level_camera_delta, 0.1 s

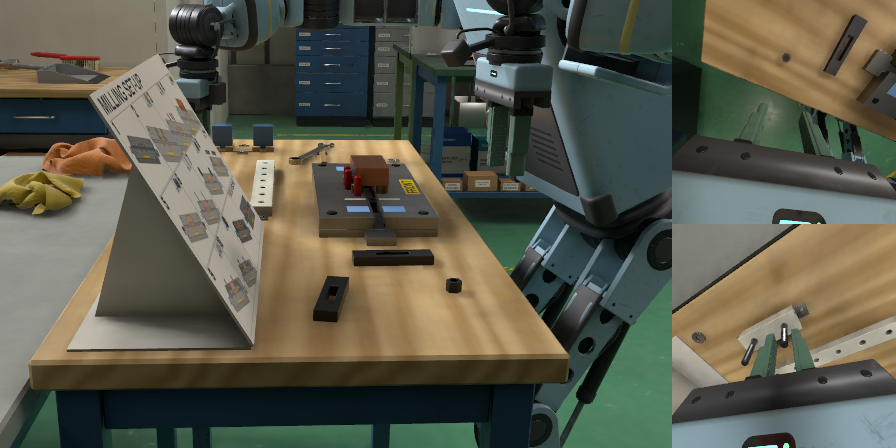R -235 290 1383, 0 100 0, 20 0 98, 22. L 212 212 955, 0 100 0, -24 0 97, 44. Base. Camera 375, 1 30 95, 100 -2 0

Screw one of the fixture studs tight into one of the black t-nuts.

R500503500500500500500 L500500500 B500500500
